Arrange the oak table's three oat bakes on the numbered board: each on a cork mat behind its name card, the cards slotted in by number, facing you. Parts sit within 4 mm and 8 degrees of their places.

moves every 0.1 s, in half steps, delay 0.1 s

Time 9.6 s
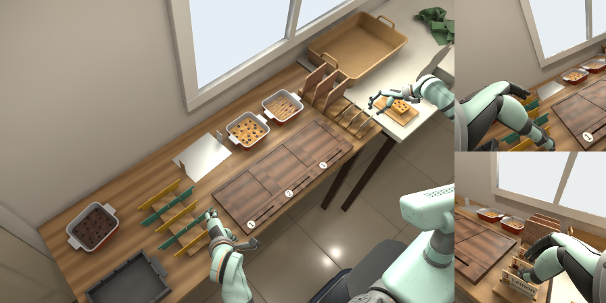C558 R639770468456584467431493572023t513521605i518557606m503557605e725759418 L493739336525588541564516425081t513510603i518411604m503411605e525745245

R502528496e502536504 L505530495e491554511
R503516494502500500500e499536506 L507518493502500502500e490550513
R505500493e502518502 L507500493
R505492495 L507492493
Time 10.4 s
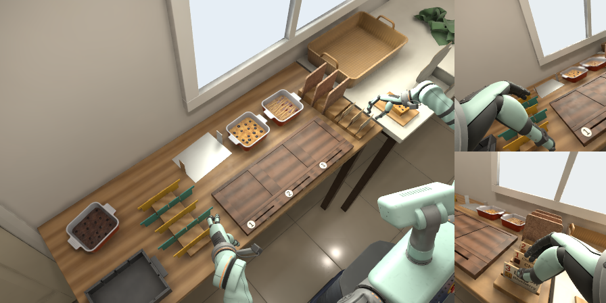C558 R639775467456584468432492572023t513521605i518557606m503557605e726767419 L494744334524588542564518425081t513510603i518411604m503411605e523757247

R492524503
R494530501502498500500
R498532500t500503500i500497500m500497500
R500532500t500504499i500496499m500498499
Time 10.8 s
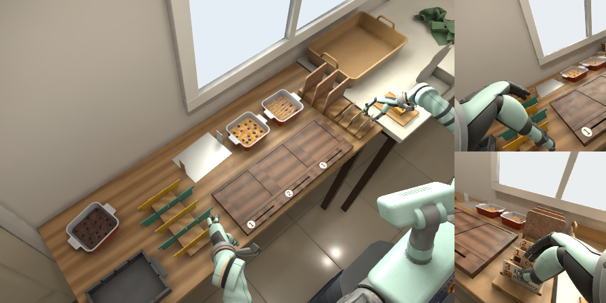C558 R638780468456584468431491572023t513521605i518557606m503557605e726770419 L494745335524588541564518425081t513510603i518411604m503411605e523757247

R500530498t500502500i500497500m500498500
R502524498t500505500i500494500m500495500
R502516498i500496500
R502508498t500504500i500494500m500495500
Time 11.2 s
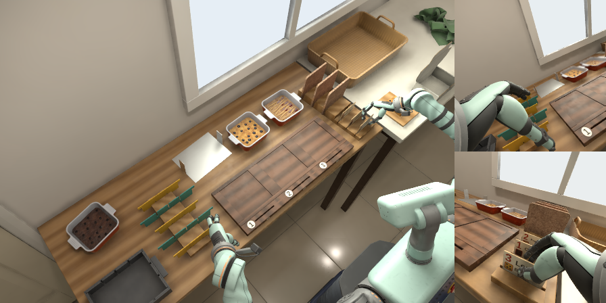C558 R637786468456584468431491572018t513524604i518554605m504555605e726774419 L494745335524588541564518425081t513510603i518411604m503411605e523757247

Rt500505500i500494500m500495500
Rt500505500m500495500
Rt500505500i500494500m500495500
R502494496t500505500i500495500m500495500
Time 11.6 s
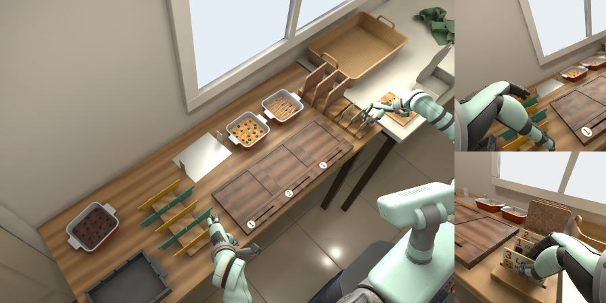C558 R637788468456584468431491572004t513530605i518547606m504548605e726774419 L494745335524588541564518425081t513510603i518411604m503411605e523757247

R502480496t500505500m500495500
R498466496t500506498i499495498m500499499
R488462484t501512495i499492496m500498498
R475464469502502498500t502517492i499488495m500496497
